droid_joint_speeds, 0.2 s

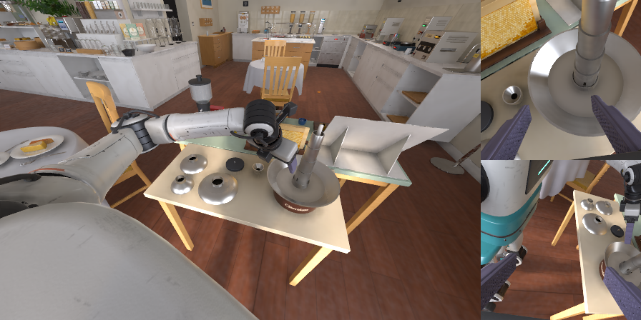R joints -8 81 50 123 -36 95 -55, 259 -244 438, 2 74 -67, 96 17 22, 128. L joints 73 44 -70 115 -127 85 58, 547 158 232, 54 -7 -84, -14 -99 0, 89. Torso joints 386. Base. Head 34 42. Camera 139 47 602, 62 41 -67, 56 -83 0

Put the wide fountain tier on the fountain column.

[0.00, 0.00, 0.00, 0.00, 0.00, 0.00, 0.00, 0.00, -0.37, 0.61, 0.00, 0.47, -0.30, -0.14, 0.37, 0.31, 0.000, 0.000, 0.000, 0.00, 0.00, 0.00]
